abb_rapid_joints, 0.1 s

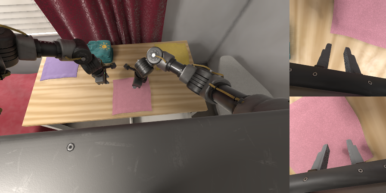R joints 44 5 -58 70 -69 -47 51, 514 17 911, 15 26 -95, 95 -30 7, 41. L joints 80 24 -121 89 -46 -17 63, 545 190 937, 20 -8 -98, -98 -1 -20, 30. Torso joints 943. Base. Camera 109 -5 1615, 40 -4 -91, -9 -100 0
T_ROB_R: MoveAbsJ [43.9,4.6,-58.3,70.0,-69.0,-46.6,51.3], vmax, fine, tool0;
T_ROB_R: g_MoveTo 41.1;
T_ROB_L: MoveAbsJ [80.1,24.1,-120.6,89.5,-45.9,-17.2,63.1], vmax, fine, tool0;
T_ROB_L: g_MoveTo 30.2;
Set_torso [943.1];
Set_base [0.0,0.0,0.0];

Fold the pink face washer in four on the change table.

T_ROB_R: MoveAbsJ [47.7,4.3,-58.7,62.8,-71.7,-42.3,45.4], vmax, fine, tool0;
T_ROB_R: g_MoveTo 39.1;
T_ROB_L: MoveAbsJ [78.8,20.1,-120.2,80.8,-47.6,-10.1,61.2], vmax, fine, tool0;
Set_base [0.1,0.0,0.0];
